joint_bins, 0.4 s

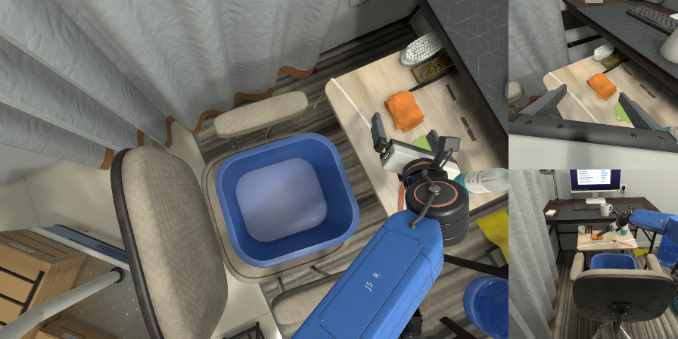R joints -63 44 60 -141 -37 -53, 669 958 723, -5 76 -65, 100 5 -1, 128. Camera 399 649 1340, -5 13 -99, 93 36 0

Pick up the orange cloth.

132 136 117 132 124 122 255
